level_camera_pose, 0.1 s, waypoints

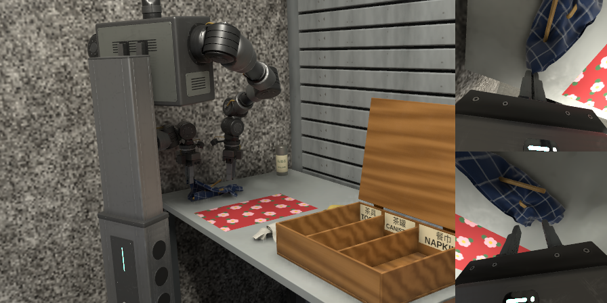R -17 554 2129, -8 100 3, 28 0 96, 44. L -184 553 2086, 0 100 0, 66 0 -75, 2. Base. Camera 639, -1 21 98, 100 6 0
R496638782492600503528500596044 L454638772500600500566500425002 B500500500

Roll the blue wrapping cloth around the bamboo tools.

R498630782491600503528500596044 L454638771501600500566500425000
